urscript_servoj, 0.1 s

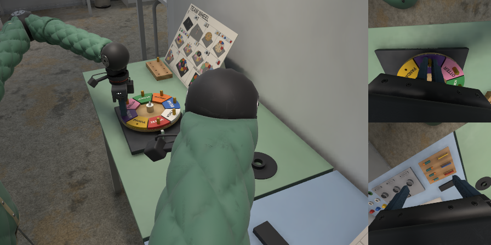R joints 119 58 -91 119 -65 103 -110, 598 -266 287, 0 0 -100, 11 99 0, 110. L joints 123 80 -117 137 98 -90 47, 504 381 70, 0 0 -100, 14 99 0, 11. Torso joints 488. Base. Camera 474 -559 706, 20 77 -60, 97 -26 -1
servoj([2.0811, 1.0200, -1.5888, 2.0793, -1.1314, 1.7958, -1.9233]) # right
rq_move(0) # right
servoj([2.1542, 1.4034, -2.0353, 2.3891, 1.7074, -1.5743, 0.8228]) # left
rq_move(230) # left
set_torso([0.488])
set_base([0.000, 0.000, 0.0000])

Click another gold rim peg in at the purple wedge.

servoj([2.0814, 1.0194, -1.5886, 2.0782, -1.1308, 1.7965, -1.9235]) # right
servoj([2.1463, 1.4040, -2.0402, 2.3903, 1.6980, -1.5670, 0.8227]) # left
rq_move(255) # left
set_base([0.000, 0.000, -0.0002])
